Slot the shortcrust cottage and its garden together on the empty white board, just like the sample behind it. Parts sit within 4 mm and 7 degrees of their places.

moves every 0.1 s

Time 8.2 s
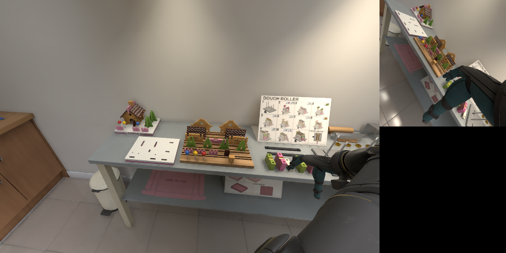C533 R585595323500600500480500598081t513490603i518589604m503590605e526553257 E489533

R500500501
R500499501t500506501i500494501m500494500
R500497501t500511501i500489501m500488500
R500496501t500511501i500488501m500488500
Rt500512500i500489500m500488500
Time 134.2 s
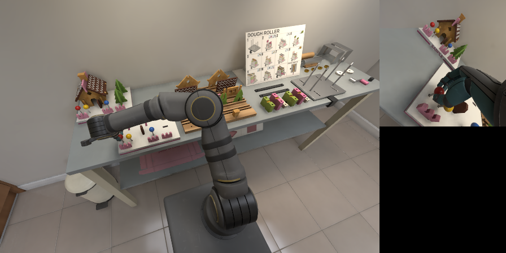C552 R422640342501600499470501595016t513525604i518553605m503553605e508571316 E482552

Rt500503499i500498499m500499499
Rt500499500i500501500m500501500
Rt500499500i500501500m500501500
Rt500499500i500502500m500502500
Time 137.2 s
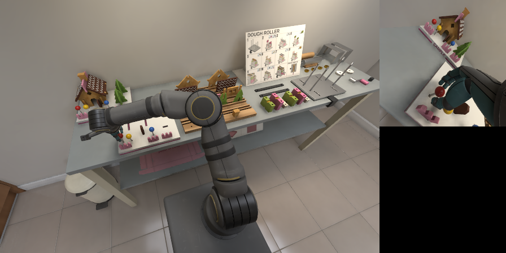C552 R422640343502600491470509595032t512517604i518561605m503562605e508574319 E482552

Rt500502500i500499500m500498500
Rt500504500i500496500m500495500
Rt500504500
Rt500504500i500496500m500495500
Rt500503500i500496500m500495500
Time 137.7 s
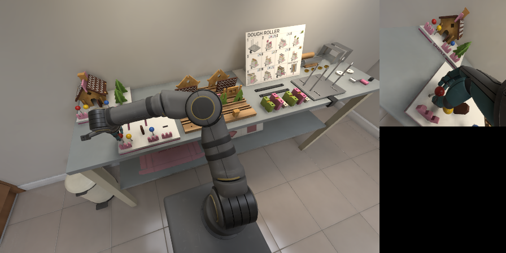C552 R422640343502600491470509595023t512521604i518557605m503557605e509574319 E482552

Rt500503500m500495500
Rt500503500i500496500m500495500
Rt500499500i500496500m500501500
Rm500501500
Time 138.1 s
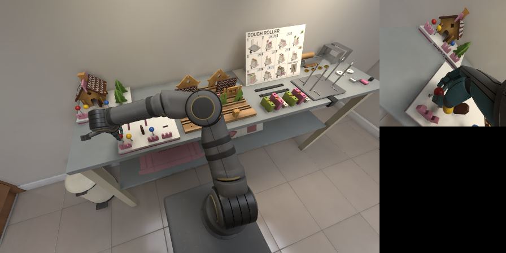C552 R422640343502600491470509595019t512522604i518553605m503554606e508574319 E482552

Rt500503499i499500500m500498499
Rt501510498i499498499m500495499
Ri500497499
Rt501510498i500495499
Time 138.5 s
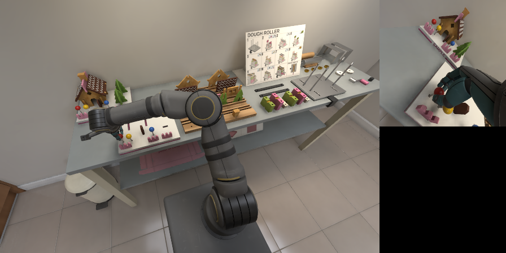C552 R422640343502600491470509595017t513524604i518553605m503553606e508574319 E482552

R501500500501500501500i500494498m501496498
R501500499502500501500t501510497m501495498
R501500498504500501500
R501500497505500501500
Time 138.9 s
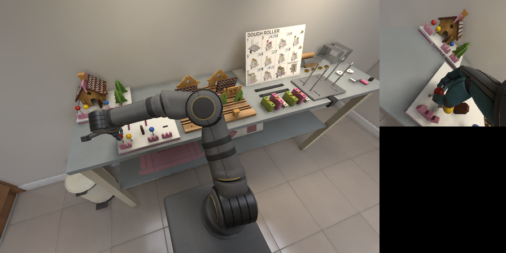C552 R422640343501600493470507595016t513524604i518553605m504553605e509573318 E482552

R501500497506500501500
R501500497505500501500
hold
hold
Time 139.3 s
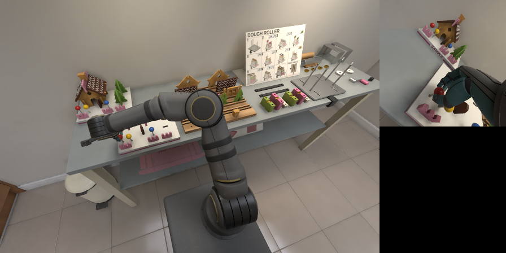C552 R422640342500600500470500595016t513524604i518553605m504553605e508571316 E482552

hold
Rt500508498i500496499m500496499
Rt500503500i500499500m500499500
Rt500499500i500501500m500501500
Rt500499500i500501500m500501500
Rt500498500i500502500m500502500
Rt500498500i500503500m500503500
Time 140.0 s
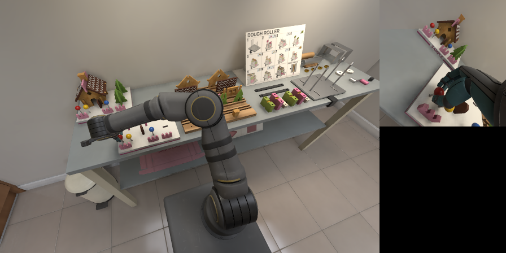C552 R422640342500600500470500595020t513522604i518554605m503555606e508571316 E482552

Rt500495500i500506500m500507500
hold
Rt500497500i500504500
hold
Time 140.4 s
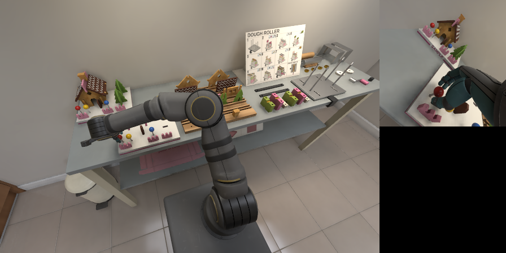C552 R422640342500600500470500595031t513517604i518560605m503561606e508571316 E482552

R501498501i500502500
R501494500
R501488500
R501484500
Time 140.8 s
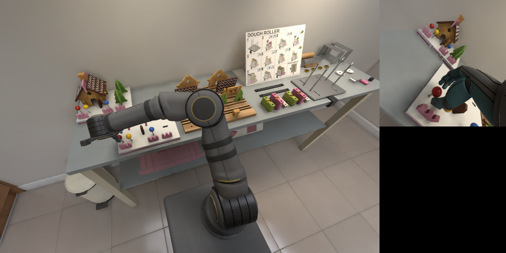C552 R422639342500600500470500595032t513517604i518562605m503562606e509571316 E482552

R501484501
R501489501
hold
hold
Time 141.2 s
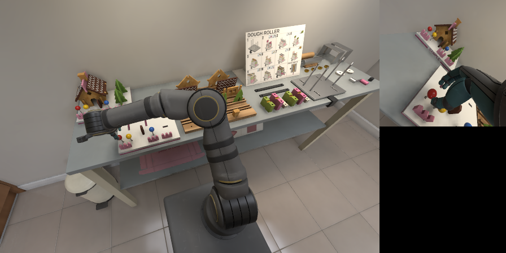C552 R422634342500600500470500595032t513517604i518562605m503562606e510569315 E482552

hold
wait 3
R499500499502500499500
R498501497504500497500
R498505496507500495500e489504499
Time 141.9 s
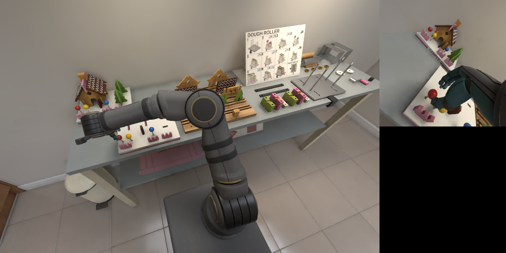C552 R422635341502600503470498595032t513517604i518562605m503562606e508569314 E482552

R498509497508500495500e487505499
R499514498506500496500
R500516499
R501512500
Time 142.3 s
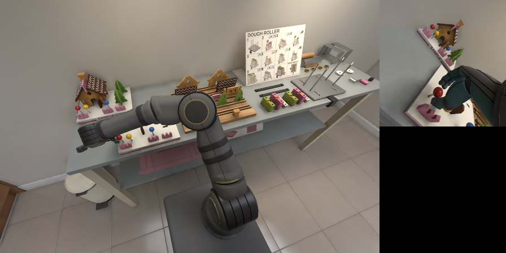C552 R421640340507599509470493595032t513517604i518562605m503562606e504571314 E482552

hold
hold
Rt500503500i500498500m500496499
Rt500505500i500496500m500494499
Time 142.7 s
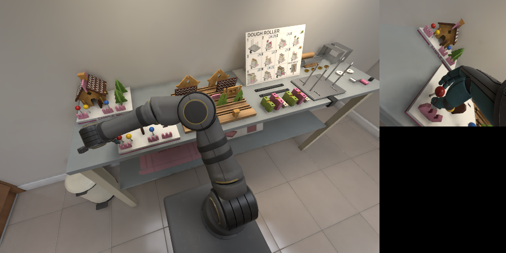C552 R421640341507599509470493595029t513518604i518561605m503560605e504572315 E482552

hold
Rt500504500i500496500m500495500
Rt500504500i500496500m500496500
Ri500496500m500496500
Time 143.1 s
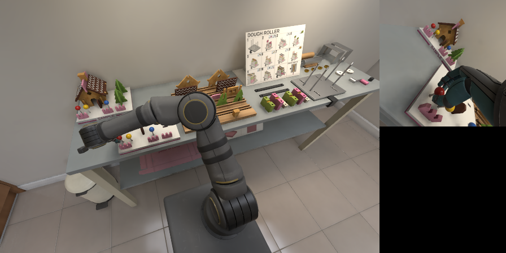C552 R421640341507599509470493595020t513523604i518556605m503555605e504572314 E482552

Rt500499500i500496500m500501500
Ri500496500
Ri500496500
Rt500506499i499498499m500497499
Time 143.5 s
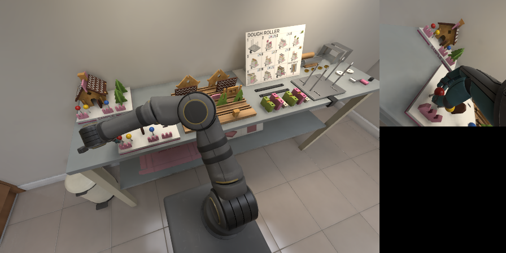C552 R421640341507599509470493595020t513521604i518553605m503556605e504572314 E482552

Rt501511498i499496498m500496499
Rt501508499i499497499
Rt501507498i500496498
R501499502498500501500t500508498i500494499m500496499
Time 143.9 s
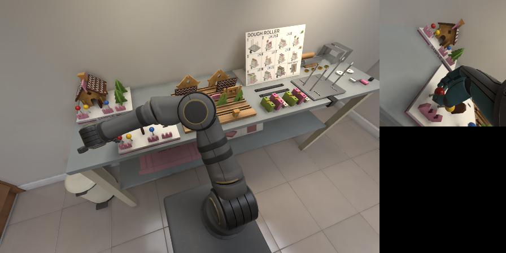C552 R421640340507599509470493595017t513524604i518553605m503554605e504572315 E482552

R502499503497500502500t500509498
R503499504495500504500
R503499503495500504500t501510498i499494498m500495499
R503500503495500504500
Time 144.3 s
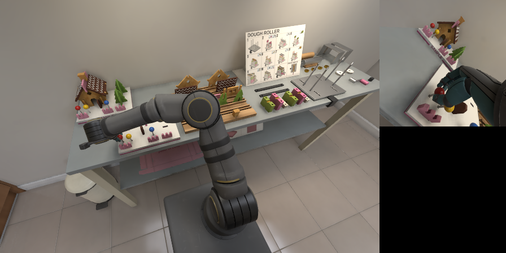C552 R422640341502600504470497595017t513524605i518552605m503554605e506571316 E482552

R502500503495500503500
R502500502
Rt500511497i500494498m501496498
hold
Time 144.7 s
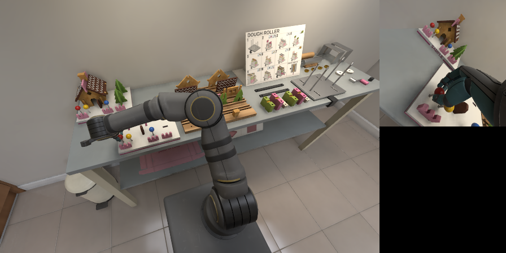C552 R422640342500600500470500595016t513524605i517552605m503553605e508571316 E482552

hold
R501500501t500505498i500497499m500498499
Rt501500500i499500500m499500500
Rt500499500i500501500m500501500
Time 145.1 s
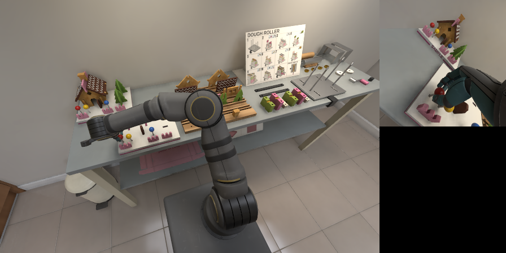C552 R422640342500600500470500595018t513522605i517553605m503554605e508571316 E482552

Rt500499500i500502500m500502500
Rt500498500i500502500m500502500
Rt500497500i500503500m500503500
Rt500494500i500507500m500506500
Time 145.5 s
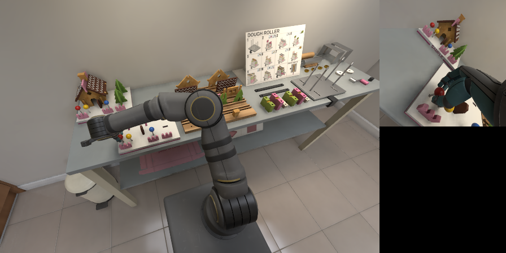C552 R422640342500600500470500595024t513520605i517556605m503557605e508571316 E482552

Rt500496500
hold
hold
R501496500
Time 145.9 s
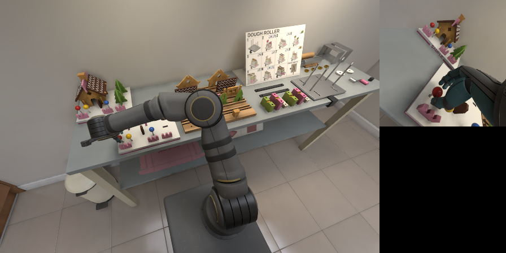C552 R422640342500600500470500595032t512517605i518561605m503561605e508571316 E482552

R501491500
R501486500
R501483500
R501486501
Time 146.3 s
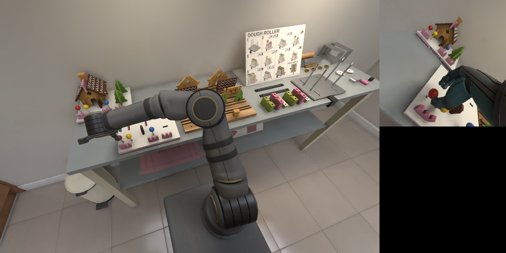C552 R422635342500600500470500595032t512517605i518561605m503562605e509570315 E482552

R501492501
hold
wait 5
R500500499501500500500
R499500498503500499500
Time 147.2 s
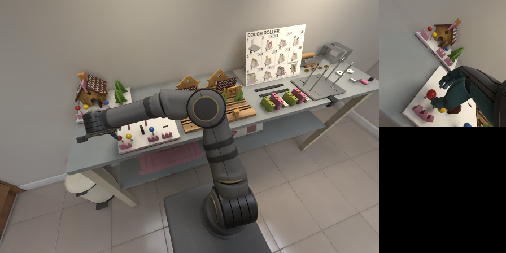C552 R422634342500600500470500595032t512517605i518561605m503562605e509569315 E482552

R499501496506500498500
R499503495508500497500
R499507496508500497500
R499511497506500497500
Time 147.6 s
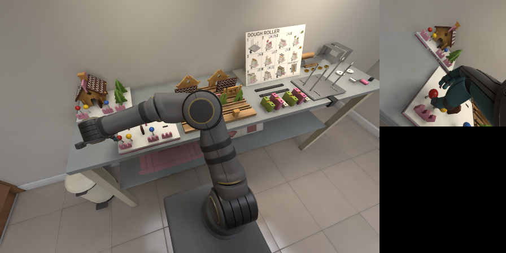C552 R422636340504600509470493595032t512517605i518561605m503562605e506569313 E482552

R500514499504500498500e493506503
R501513500
R501508501
hold
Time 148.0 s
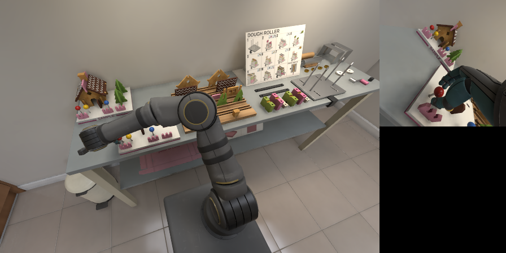C552 R422640340505599512470490595032t512517605i518561605m503562605e504571314 E482552

hold
Rt500504500i500498500m501497500
Rt500506500i500496500m501495500
Rt500506500m500495500
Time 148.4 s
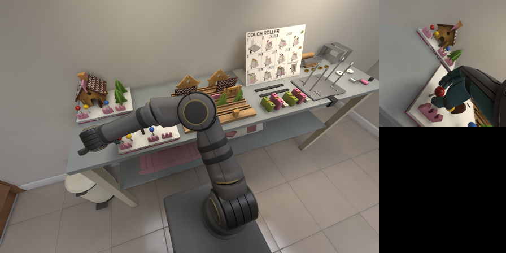C552 R421640340505599512470490595027t513520605i517560605m504559605e504571314 E482552

Rt500505500i500496500m500495500
Rt500505500i500496500m500495500
R501500500t500504500i500496500m500497500
Rt500499500i500496501m500501500
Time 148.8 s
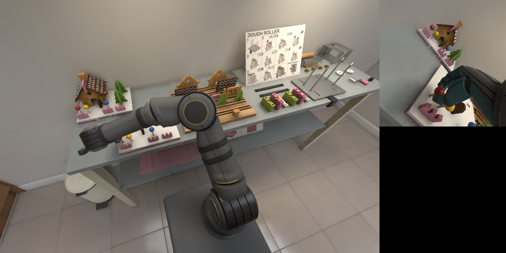C552 R421640340505599512470490595019t513524605i518555605m504555606e504571314 E482552

Rt500503499i500499500m500498499
Rt501509497i500496498m500496498
Rt501515496i500493497m500494498
Rt501511497i500494498
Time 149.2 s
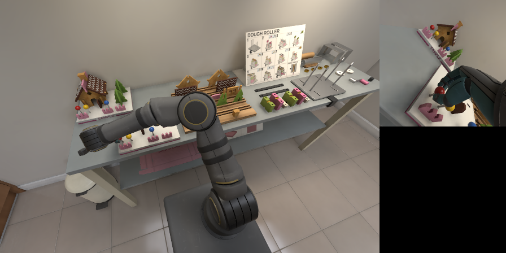C552 R421640340505599512470490595016t513526604i518554605m503555605e504571314 E482552

R501499501499500501500
R502499503497500501500
R502499504495500502500
R502499504494500502500
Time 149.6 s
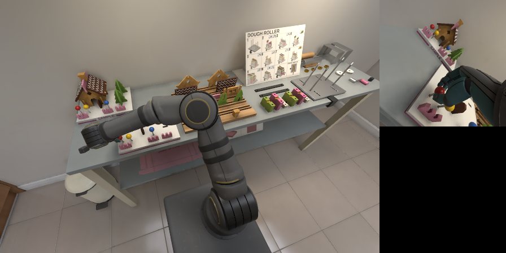C552 R422640341504600508470493595017t513526604i518554605m503555605e505571314 E482552

R502499503494500503500
R502500504494500503500
R502500503495500503500
R502500503496500502500
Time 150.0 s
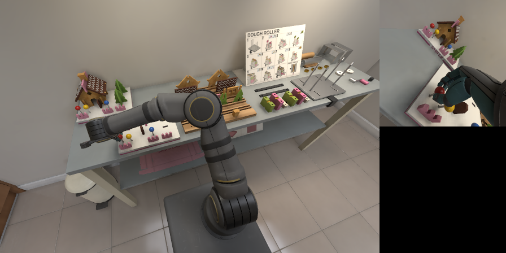C552 R422640341500600502470499595017t513526604i518554605m503555605e508571316 E482552

hold
hold
hold
R501500501t500505498i500497499m500498499
Rt500501500i500499500m500499500
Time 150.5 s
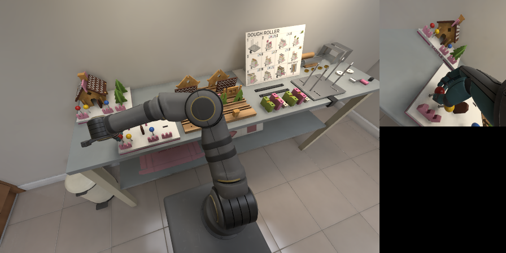C552 R422640342500600500470500595017t513525604i518554605m503555605e508571316 E482552

Rt500499500i500501500m500501500
Rt500499500i500502500m500502500
Rt500498500i500503500m500503500
Rt500498500i500503500m500503500
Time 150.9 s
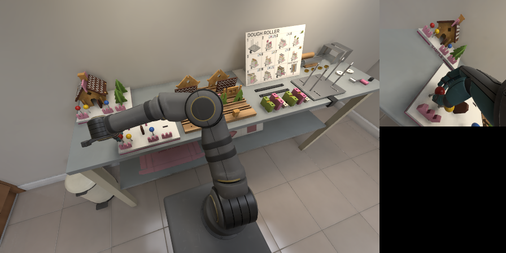C552 R422640342500600500470500595022t513523604i518557605m503558605e508571316 E482552

Rt500494500i500505500m500505500
hold
Rm500502500
hold
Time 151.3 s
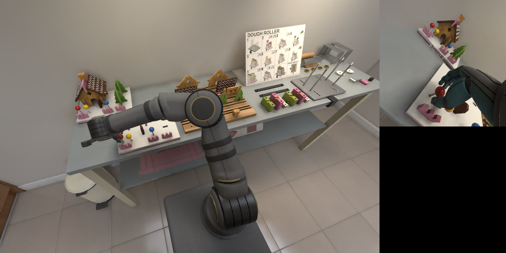C552 R422640342500600500470500595031t513518604i518561605m503562605e508571316 E482552

R500496501
R500490500
R501485500
R501483500
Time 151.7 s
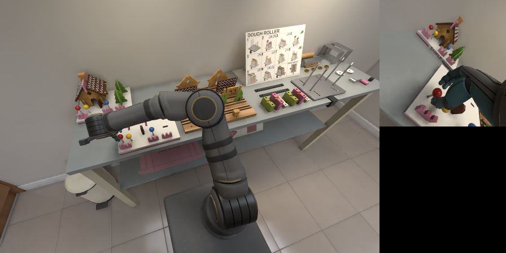C552 R422637342500600500470500595031t513518604i518561605m503562605e509570316 E482552

R501487500
R501493500
R501497500
hold
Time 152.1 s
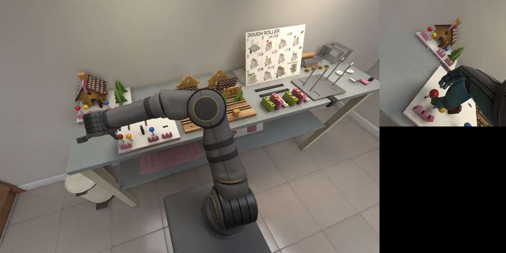C552 R422634342500600500470500595031t513518604i518561605m503562605e509569315 E482552

hold
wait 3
R503495502
R507490505
R519488513e519494500
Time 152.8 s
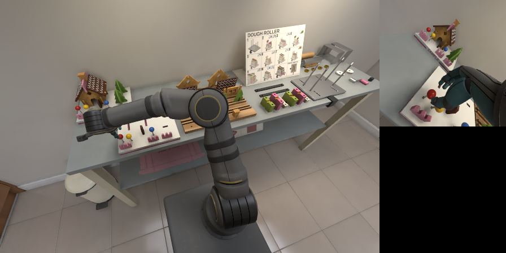C552 R424632343500600500470500595031t513518604i518561605m503562605e510569314 E482552

R532490521e530492500
R544493528e539490498
R550494531t500503500i500498500m500497500e543489494
R553495533t500506500i500496500m500495500e543491492
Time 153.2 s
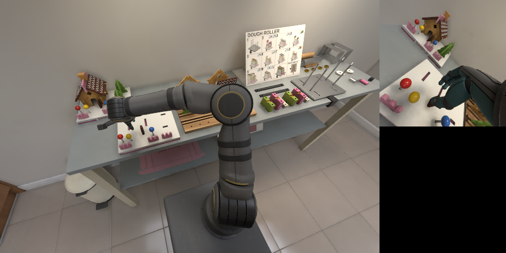C552 R439630352500600500470499595029t513519604i518561605m503560605e523565314 E482552

R553494533m500495500e542494492
R553494533t500505500i500496500m500495500e540497492
R553494533i500496500e539500492
R554495534i500496500
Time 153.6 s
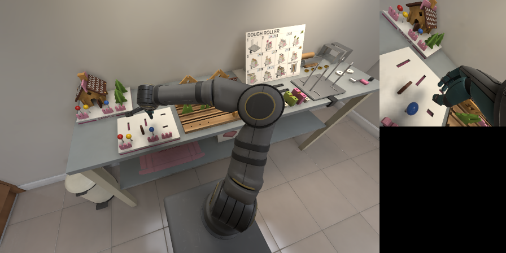C552 R458628364500600500470500595018t513524605i518555605m503555605e538564311 E482552

R554495534t500503499i499499500m500498500
R553495534t500501500i500499500m500499500
R553495533t500503499i500498499m500499499e532512497
R553495533t500508498i500495499m501497499
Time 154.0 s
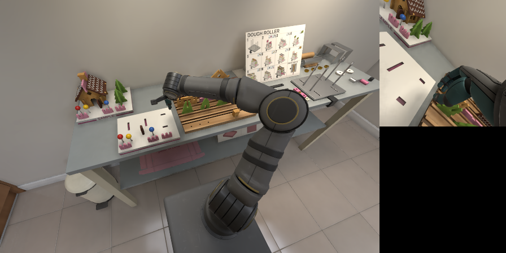C552 R478626376500600500470500595014t513527604i518553605m503553605e550566308 E482552

R552495533t500499500i500500501m500501500
R547497530i500501501m500501501
R540500526
R527505517
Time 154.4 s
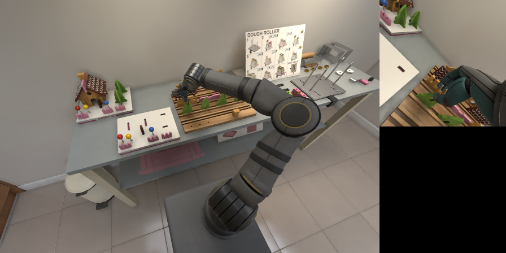C552 R494625387500600500470500595015t513526604i518553605m503554606e559571307 E482552

R515508510e508509503
R505507503e504506503
R501504501e502503502
R500501500e500500501
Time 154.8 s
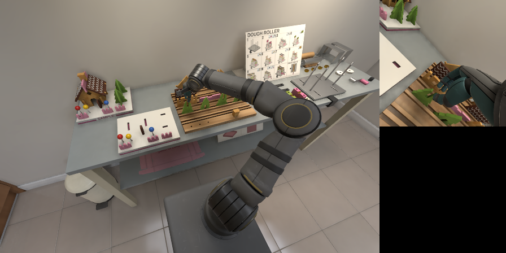C552 R496627388500600500470500595016t513525604i518553605m503554606e561573308 E482552

Re499499500
hold
hold
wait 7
R498507500
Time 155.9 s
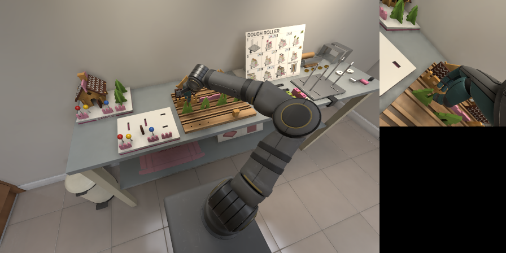C552 R496627388500600500470500595016t513525604i518553605m503554606e561573308 E482552

R498516500
R498528500
R499536500t500502501i500497500m500496500
R499534500t500504501i500495500m500494500e500508508
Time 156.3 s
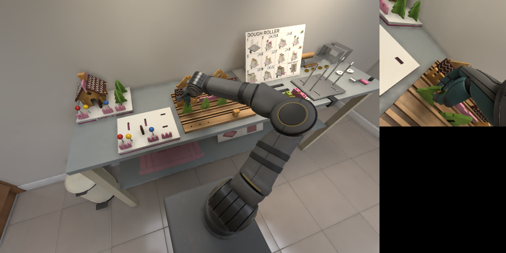C552 R496636388500600500470500595015t513525604i518553605m503553606e560573309 E482552

R499525500i500495500m500494500e500507507
R500513500t500506500i500494500m500494500
Rt500506500i500494500m500494500
Rt500502499i500494499m500499499
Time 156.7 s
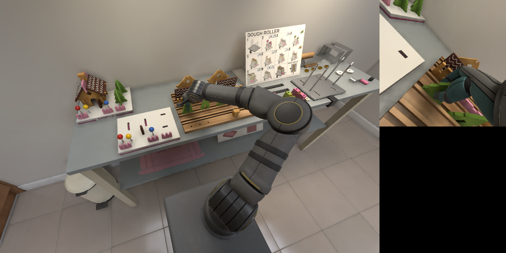C552 R495642388500600500470500595005t513529606i518547606m503547606e560575311 E482552

R501501501499500500500t500507497i499497498m500497498
Rt501513495i499495497m500496497
Rt501517494i499492497m501495498
R500500500i499492497
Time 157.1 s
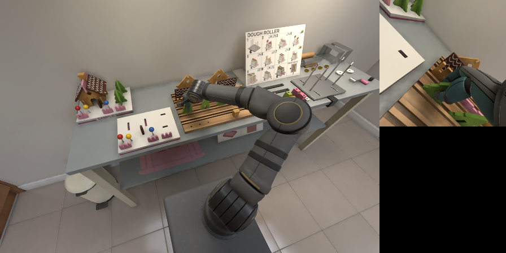C552 R496643388500600500470500595003t513530605i518546605m503546605e561576311 E482552

R500499500t501515495
R500494500t501514495i500491496m500494497
R499488500
R494480499
